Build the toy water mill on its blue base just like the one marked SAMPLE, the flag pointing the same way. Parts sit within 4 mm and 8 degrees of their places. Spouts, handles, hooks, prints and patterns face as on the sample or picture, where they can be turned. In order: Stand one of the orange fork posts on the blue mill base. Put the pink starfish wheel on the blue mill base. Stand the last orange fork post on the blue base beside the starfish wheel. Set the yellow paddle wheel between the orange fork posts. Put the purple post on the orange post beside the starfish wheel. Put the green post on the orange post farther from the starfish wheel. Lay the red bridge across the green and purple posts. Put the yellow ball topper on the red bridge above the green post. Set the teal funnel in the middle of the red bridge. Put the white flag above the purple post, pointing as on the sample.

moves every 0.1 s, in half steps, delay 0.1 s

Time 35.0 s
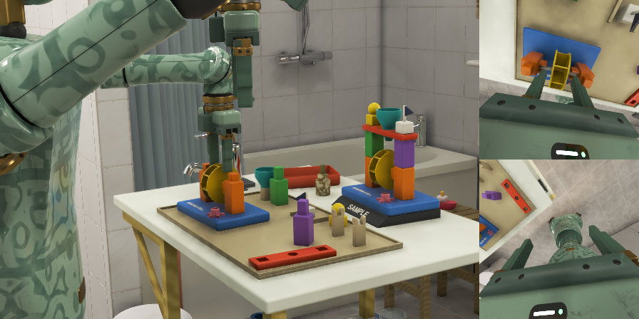C512 R499540531499600500507500400110e488496460 L486592655500600500550500413048e414539661

L546464440500530500500
L555486429500536500500
L558498426500538500500
L558502426500538500500
L559502424498538499500
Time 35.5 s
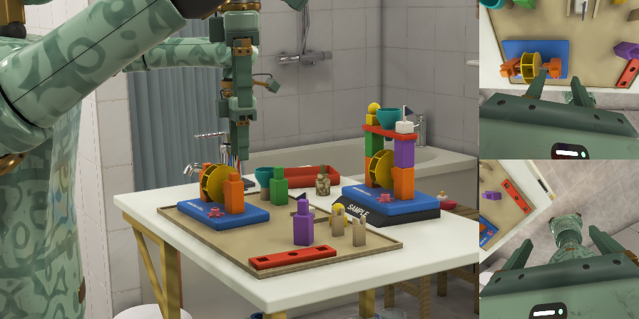C512 R499540531499600500507500400110e488496460 L498585639500600500525500403048e429530659

L559502424498538499500
L559504424498538499500
L559508424500538497500
L559510424500538497500
L558514426498538499500
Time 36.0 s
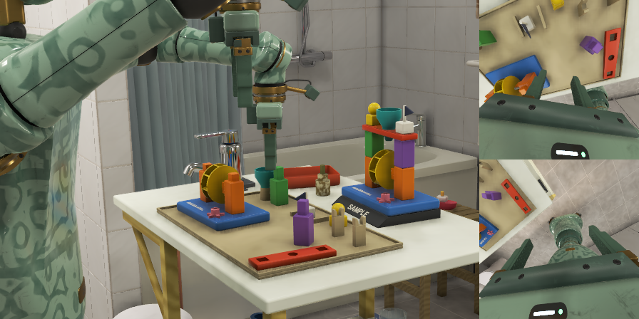C512 R499540531499600500507500400110e488496460 L514586620500600500490500400048e449524651

L552524429498536499500
L548532438498534499500
L530534460500524497500
L513532484501512498500
L501520498
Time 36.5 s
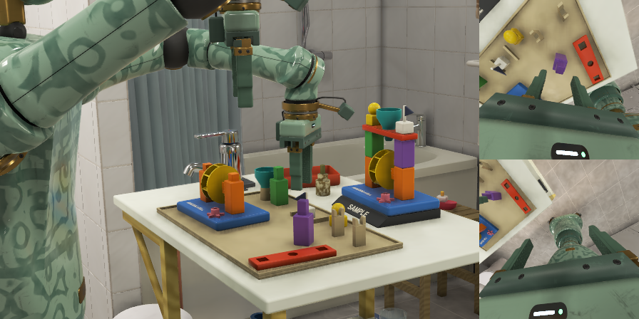C512 R499540531499600500507500400110e488496460 L526593603500600500461500408048e465526640

hold
L500500500
hold
L500502500
L499512502498500499500
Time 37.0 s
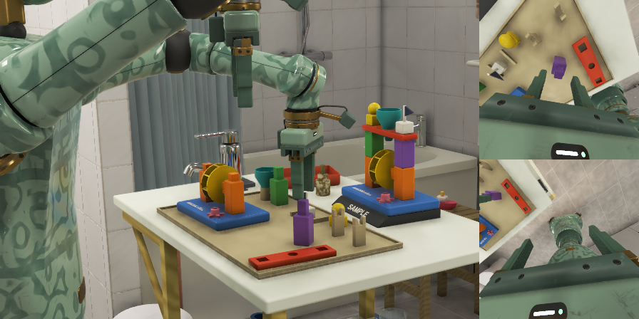C512 R499540531499600500507500400110e488496460 L527595603500600500459500409048e466528640

L499526502
L497538500498498499500
L497540500
L497528500
L500514500
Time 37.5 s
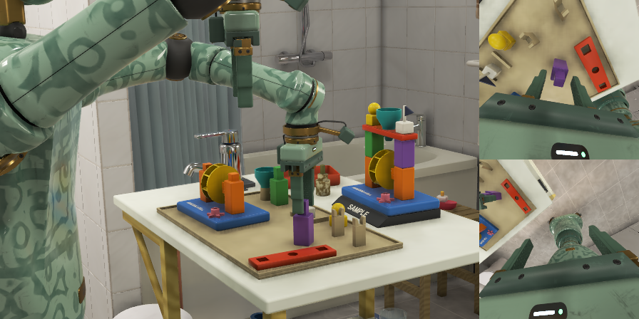C512 R499540531499600500507500400110e488496460 L526604603501600499460500408048e466532640

hold
hold
hold
L498498499500500500460
L498498499500500500460
L498498499500500500460
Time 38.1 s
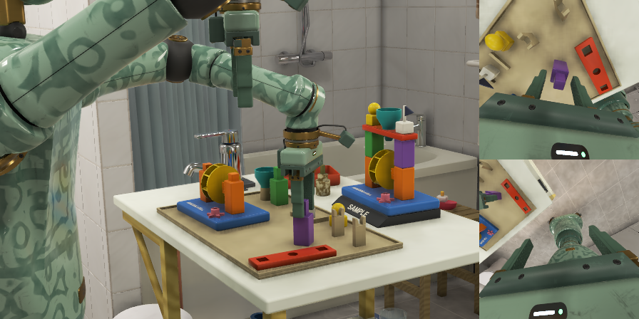C512 R499540531499600500507500400110e488496460 L527605603501600499460500408046e466533640

L500500500500500500483
hold
hold
L496488502500504500500
L493470505500508500500
L486450517500514500500
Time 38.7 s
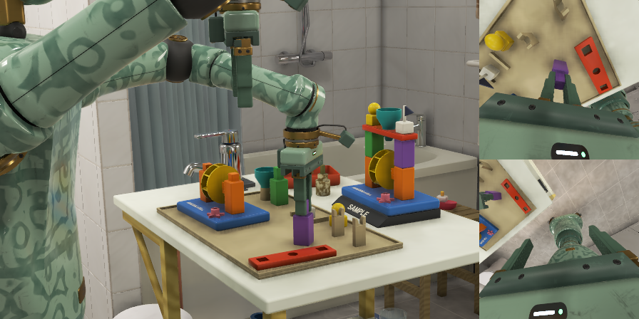C512 R499540531499600500507500400110e488496460 L526604603501600499459499409016e466532640

L471434533500520500500
L457430550500526500500
L449434559502528501500
L444440563502528501500
L443444564502530501500
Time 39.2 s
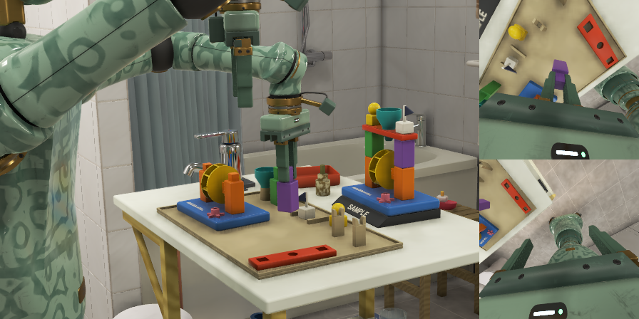C512 R499540531499600500507500400110e488496460 L518588613502600499443500418016e455528648

L442446566500530503500
L442448569500528503500
L441452570502528501500
L438458571502528501500
L443470564502526501500
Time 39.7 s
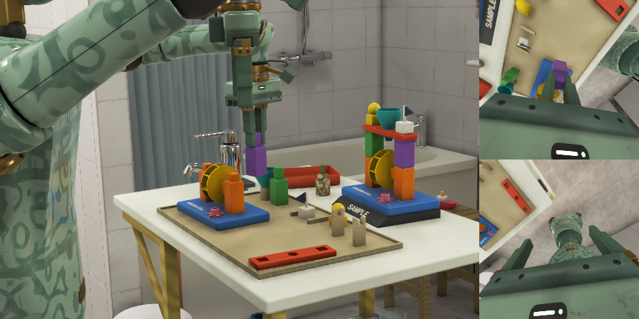C512 R499540531499600500507500400110e488496460 L503575630501600500423501436016e436528657

L454488553500522503500
L468506536500516503500
L482520519500510500500
L493522505
hold
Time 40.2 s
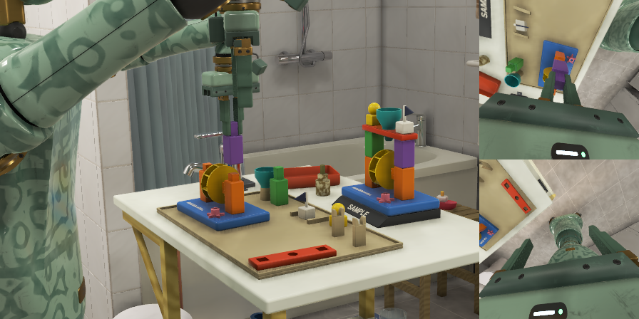C512 R499540531499600500507500400110e488496460 L493573642501600500413501450016e424533660

hold
hold
L499508502
L499516502
L499518502
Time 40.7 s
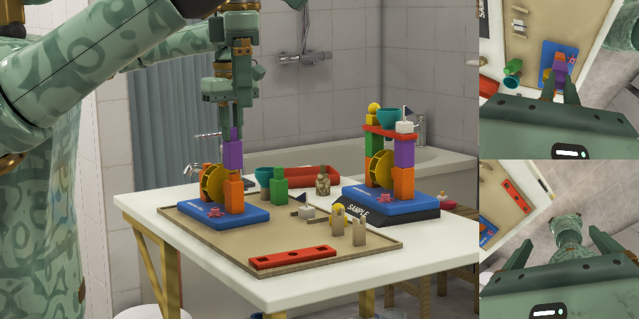C512 R499540531499600500507500400110e488496460 L493577642501600500413501451016e423533660

L500516500
L498522499
L498530499
L497534500
L499532502
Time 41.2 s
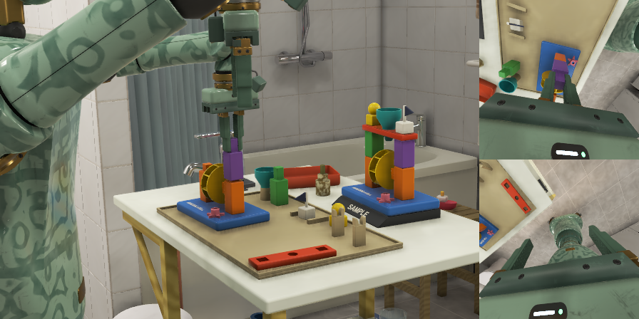C512 R499540531499600500507500400110e488496460 L493582642501600500413501451016e423534660

L499526502
L500524503
L500514503
L500502503
L499500502
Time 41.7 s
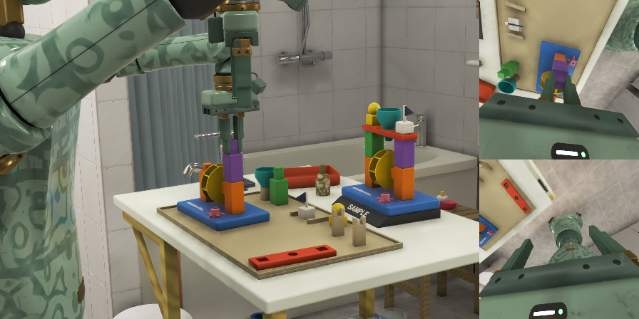C512 R499541531499600500507500400110e488496460 L493582642501600499413500451016e423535660

L499500502502500501500
hold
hold
L500500500500500500520
hold
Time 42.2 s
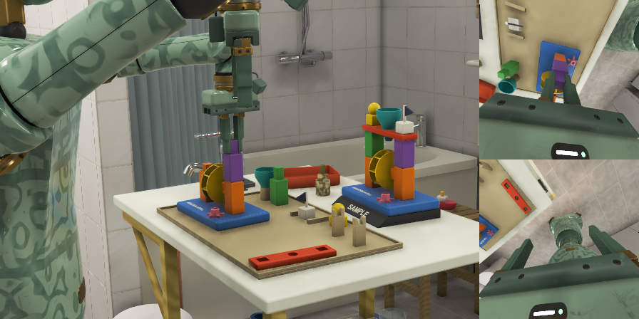C512 R499540531499600500507500400110e488496460 L493582642501600499413500451018e423535660

hold
hold
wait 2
L500478503
L503454505
L513440516
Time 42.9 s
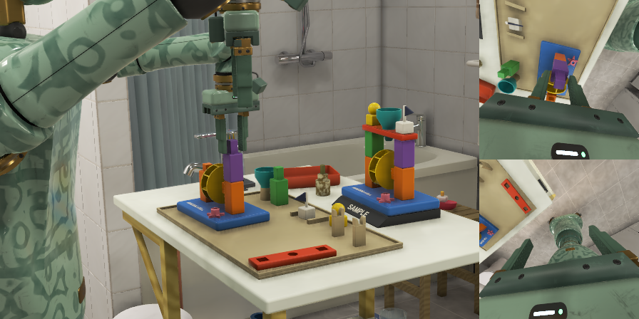C512 R499540531499600500507500400110e488496460 L493581642500600499413500451036e423534660

Re500500500 L523442532e525474495
L540468553502502501500
L551502567502502501506
L556534574500502500500
L556550577501502498500
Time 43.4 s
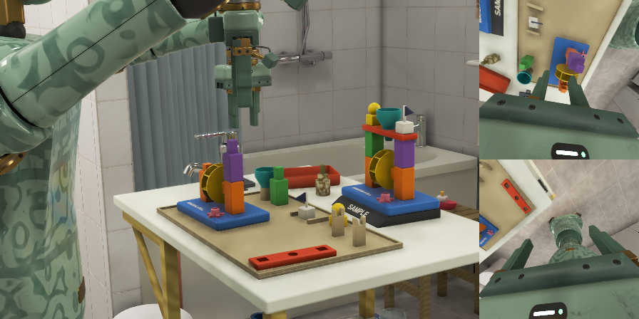C512 R499540531499600500507500400110e488496460 L501571653500600499413500452042e431529658

L555558575501504498500
L552562573
L545568562
L537570550504502498500
L522560530
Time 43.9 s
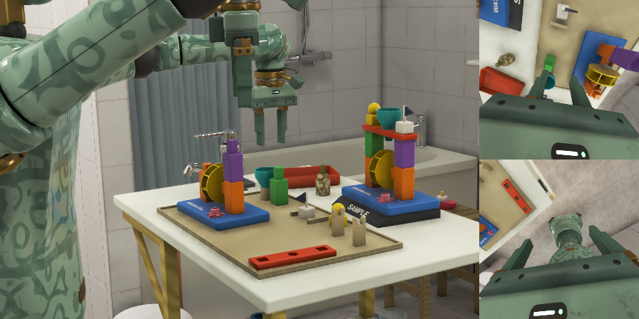C512 R499540531499600500507500400110e488496460 L516585671500600498412499453042e446532654

L507544513
L500524503
hold
hold
hold
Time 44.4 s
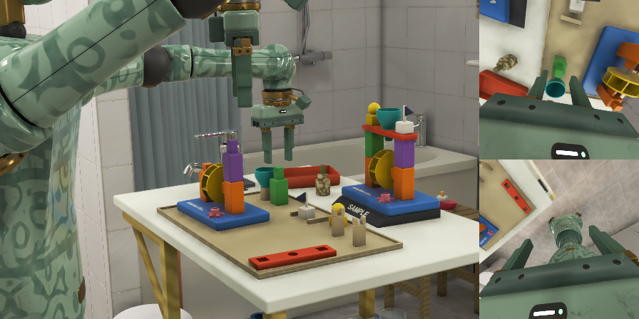C512 R499540531499600500507500400110e488496460 L519595676500600500411500454042e450536652

L500514500498502499500
L498530499
L498540499e498510499
L498540499e504508498
L500528500
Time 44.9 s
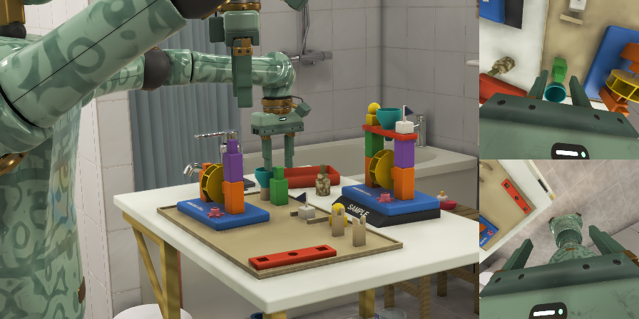C512 R499540531499600500507500400110e488496460 L519601676501600499411500455042e450538652

L500514500
L498504499
hold
hold
hold
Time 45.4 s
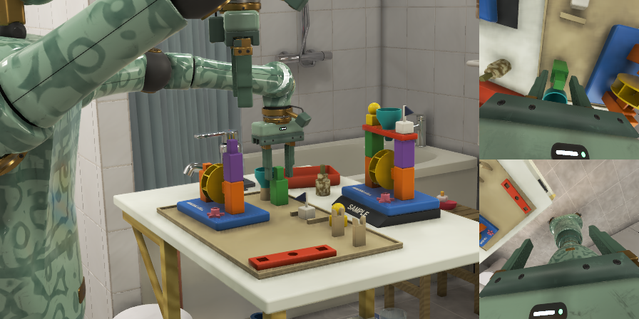C512 R499540531499600500507500400110e488496460 L519605675501600499411500455042e451539651

L500500500500500500460
L500500500501500498460
L498498499501502498467
L497498500
L497488500500500500500
L498468499
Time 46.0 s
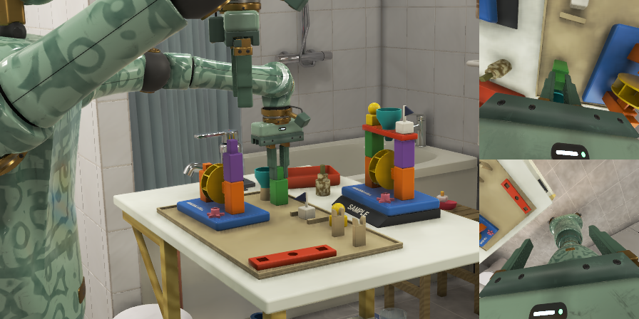C512 R499540531499600500507500400110e488496460 L519605675502600500410501456017e450539652

L492444491500498500500
L478422482
L460416473500498500500
L445420466499498502500
L434428464499498502500
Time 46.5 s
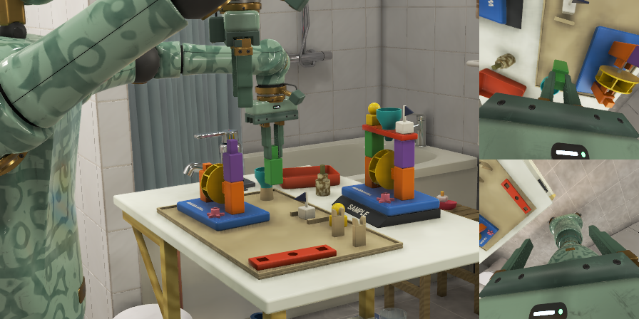C512 R499540531499600500507500400110e488496460 L514590672502600500411502454017e443534655

L426432468499498502500
L418436477
L415438488499498502500
L414446498499496502500
L416460509
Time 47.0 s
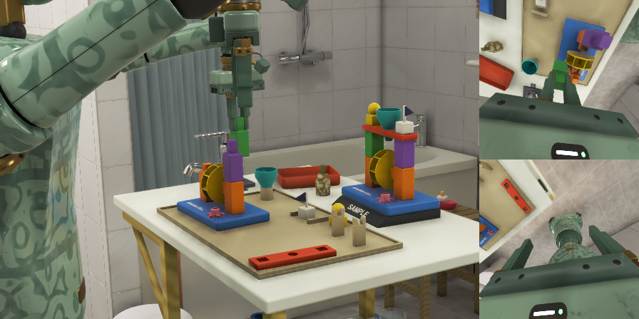C512 R499540531499600500507500400110e488496460 L495573666502600501412502453017e423533660

L427484513
L449514513
L470532509499498502500
L486536504
L496526502
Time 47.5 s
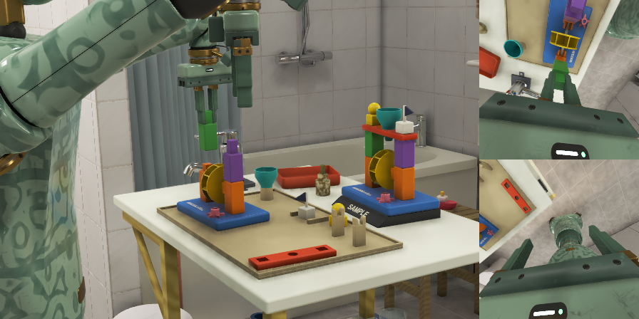C512 R499540531499600500507500400110e488496460 L479571668502600500413501451017e410539661

hold
hold
hold
L500508497
L498518496
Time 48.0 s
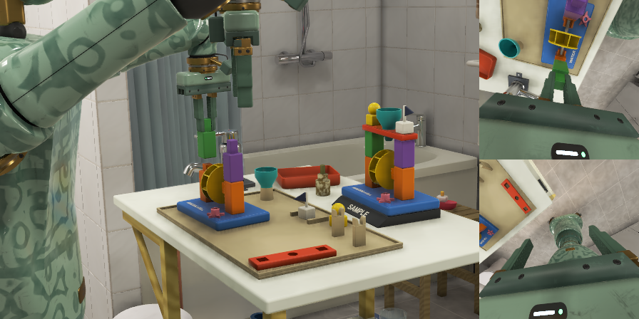C512 R499540531499600500507500400110e488496460 L479575669502600500413501451017e408539661

L497520497
L498518499
L498522499
L497530500e500508497
L497534500499500502500e498512496
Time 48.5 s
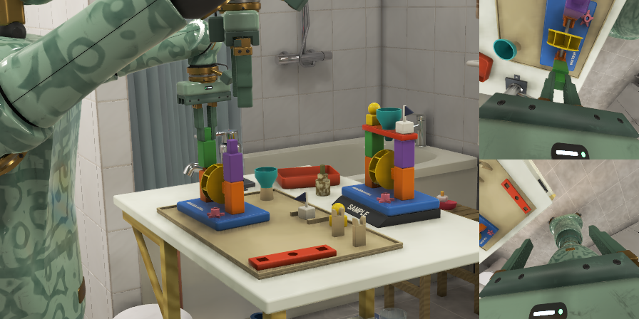C512 R499540531499600500507500400110e488496460 L478581668502600500413502451017e407541660

L498532499499500502500
L498526499
L497524500
L499512502
L499502502
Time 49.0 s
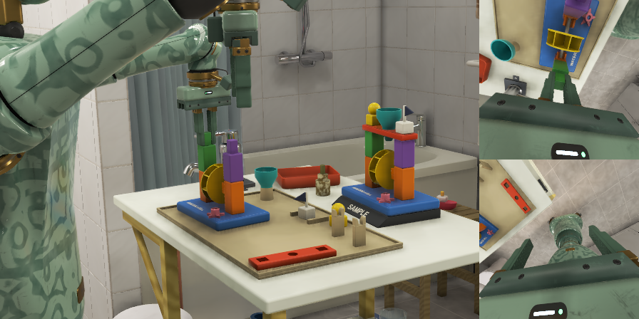C512 R499540531499600500507500400110e488496460 L479582668502600501413502451017e407541660

L497500500
hold
L498500499
hold
L498500499499500502519
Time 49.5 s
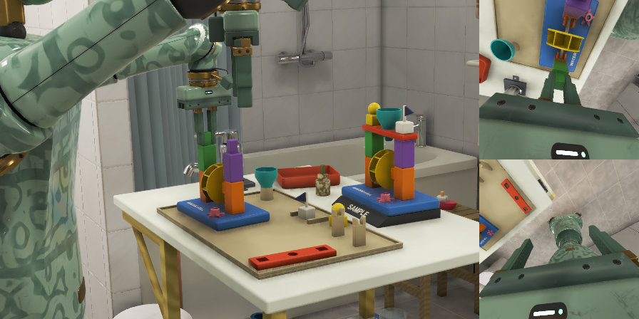C512 R499540531499600500507500400110e488496460 L479582668501600500413501451017e407541660

hold
hold
hold
L500498500
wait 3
L501476496
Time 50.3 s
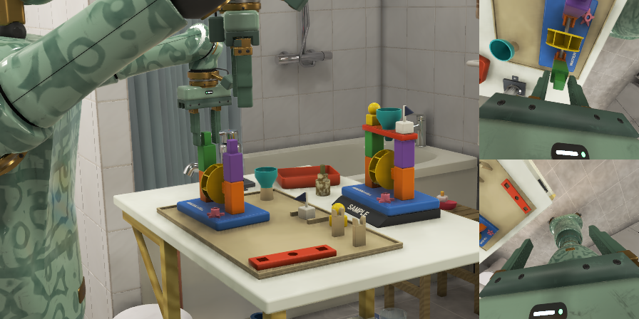C512 R499540531499600500507500400110e488496460 L478582668501600500413501451036e407541660

L503452493
L509430482500492500500
L515422469500484500500
L524432448500474500500
L534454430500468500500
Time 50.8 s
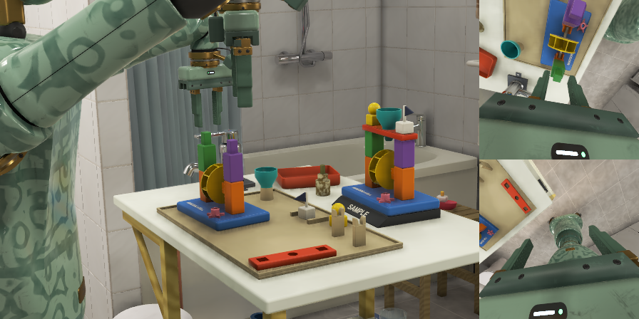C512 R499540531499600500507500400110e488496460 L480569665501600500416501446036e411538661

L540478419500464500500
L542498413500462500528
L543514412500462500500
L542524413500462500500
L541532415498460499500e548480488
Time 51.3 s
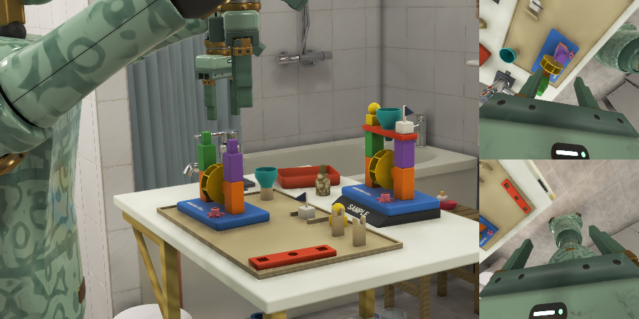C512 R499540531499600500507500400110e488496460 L490565644501600501437501422064e423532660

L541538415498460499500e550480486
L540540416498462499500e555484483
L538544418498462499500e559488481
L540546419498462499500
L539548421498462499500
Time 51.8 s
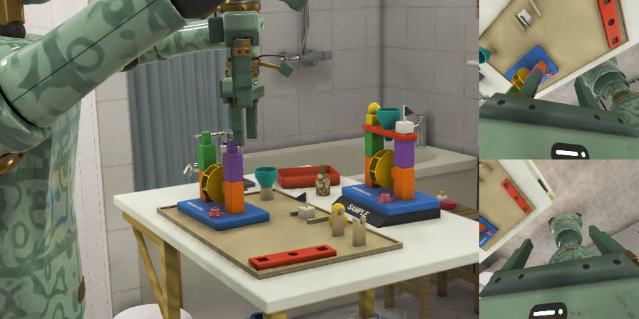C512 R499541531499600500507500400110e488496460 L501574622501600500468501405064e438528656

L537550422498462499500
L537552422498462499500
L537554422498462499500
L539554423500462497500
L538556425500462497500
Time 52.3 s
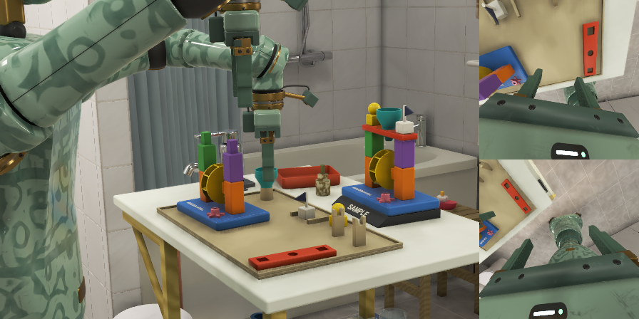C512 R499540531499600500507500400110e488496460 L511588601500600500503500400064e456527647

L536558426500462497500
L533562434498462499500
L528564443498466499500
L517556463500478497500
L509542482
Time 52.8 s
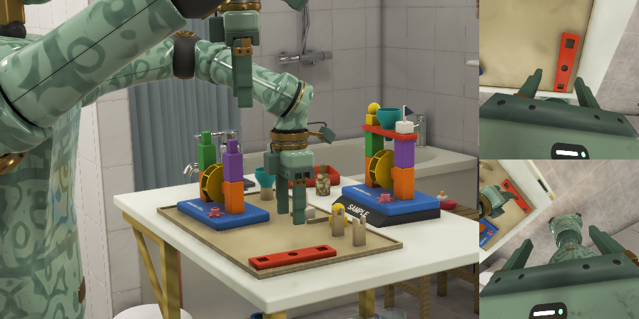C512 R499540531499600500507500400110e488496460 L520603583500600500536500407064e472531634

L504522495
hold
hold
hold
L497514503
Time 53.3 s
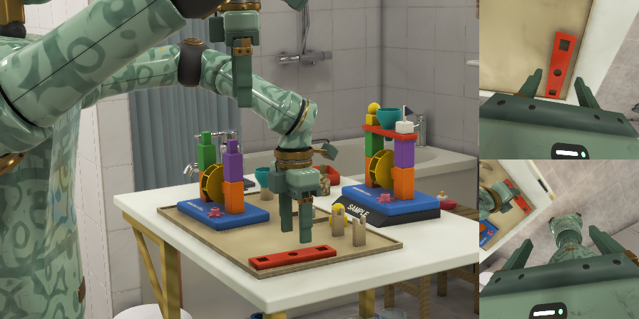C512 R499540531499600500507500400110e488496460 L521609580501600500539500408064e474534632

L495530503499500502500
L495540503
L499538502
L500528500
L498514499
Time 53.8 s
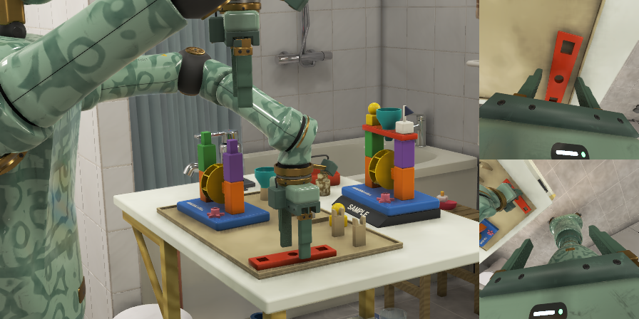C512 R499540531499600500507500400110e488496460 L521617581500600499539499408064e474538632

L498506499
hold
hold
L500498500500500500460
L500498500500500500460
L500498500500500500460
